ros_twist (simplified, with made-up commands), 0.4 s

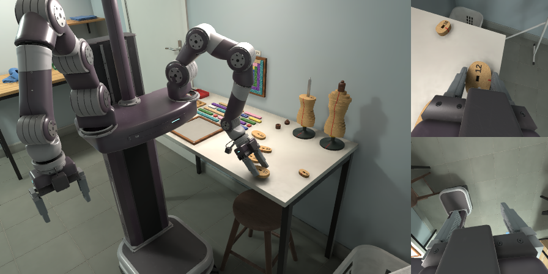R 308 -401 1005, 0 0 -100, 0 -100 0, 94. L 389 289 798, 67 6 -74, 9 -100 0, 56. Base. Camera 1003 -499 1514, -67 56 -49, 67 74 -6

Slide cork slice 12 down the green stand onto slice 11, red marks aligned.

right_twist: {linear: {x: -0.001, y: -0.001, z: 0.000}, angular: {x: 0.00, y: 0.00, z: 0.00}}
right_gripper: {position: 0.094}
left_twist: {linear: {x: -0.009, y: 0.123, z: 0.214}, angular: {x: -0.38, y: -0.31, z: 0.35}}
left_gripper: {position: 0.046}
cmd_vel: {linear: {x: 0.000, y: 0.000}, angular: {z: 0.000}}
